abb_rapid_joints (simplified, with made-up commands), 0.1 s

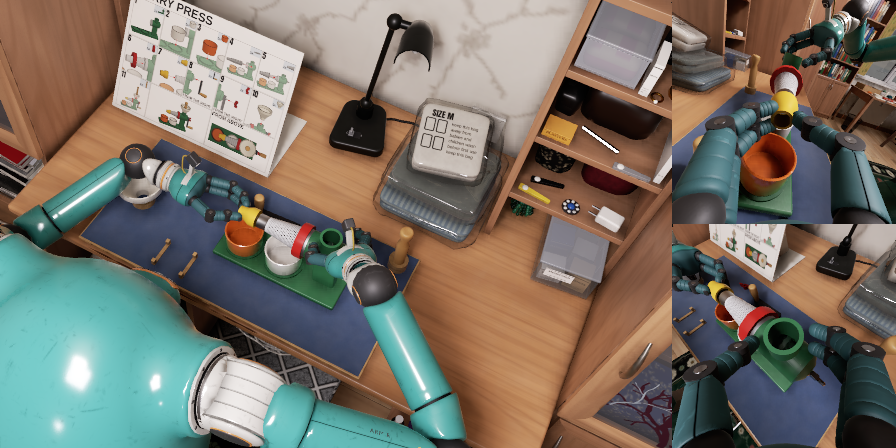R joints 28 74 -9 135 69 -52 101, 454 -192 187, 54 54 -64, 71 -70 1, 54, tips 0 -36 145, 12 35 147, -12 35 147. L joints 35 28 -14 96 110 -64 32, 457 16 135, 4 -100 -6, -97 -5 26, 14, tips 0 16 144, 12 -14 146, -12 -15 147. Torso joints 436. Base. Camera -270 -451 1442, 51 18 -84, 45 -89 8
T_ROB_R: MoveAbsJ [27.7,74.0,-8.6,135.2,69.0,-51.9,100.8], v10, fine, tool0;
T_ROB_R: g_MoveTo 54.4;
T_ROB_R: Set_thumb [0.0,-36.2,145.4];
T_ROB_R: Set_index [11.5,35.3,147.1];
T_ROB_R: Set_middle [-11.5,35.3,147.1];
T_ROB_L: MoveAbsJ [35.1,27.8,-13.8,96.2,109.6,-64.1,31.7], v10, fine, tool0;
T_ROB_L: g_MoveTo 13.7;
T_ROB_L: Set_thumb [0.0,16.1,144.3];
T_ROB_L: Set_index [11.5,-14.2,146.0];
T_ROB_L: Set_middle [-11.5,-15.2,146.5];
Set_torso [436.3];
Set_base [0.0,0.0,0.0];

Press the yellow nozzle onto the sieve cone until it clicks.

T_ROB_R: MoveAbsJ [28.6,73.0,-9.9,134.8,67.6,-52.3,101.2], v60, fine, tool0;
T_ROB_R: g_MoveTo 32.7;
T_ROB_R: Set_thumb [0.0,-24.2,145.4];
T_ROB_R: Set_index [11.5,22.3,146.1];
T_ROB_R: Set_middle [-11.5,22.3,146.1];
T_ROB_L: MoveAbsJ [35.3,27.3,-14.4,96.3,109.0,-63.6,32.0], v40, fine, tool0;
T_ROB_L: g_MoveTo 0.5;
T_ROB_L: Set_thumb [0.0,-15.0,126.2];
T_ROB_L: Set_index [11.5,11.8,133.0];
T_ROB_L: Set_middle [-11.5,14.7,130.5];
Set_base [0.0,-0.1,0.0];
